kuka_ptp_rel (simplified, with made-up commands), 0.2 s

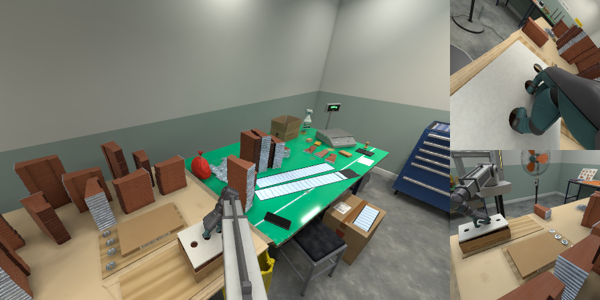R joints 41 81 91 31 -100 -122, 477 -260 103, 1 0 -100, 17 99 0, 12, tips 17 23 105, 17 69 105, 7 32 70, -8 28 65, -17 31 57. Torso joints 696. Base. Camera 18 106 904, 63 -62 -48, -70 -71 0

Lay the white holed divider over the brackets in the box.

PTP_REL {A1 0.29, A2 -0.11, A3 -0.3, A4 -0.10, A5 -0.05, A6 -0.31}
GRIP(0.1)
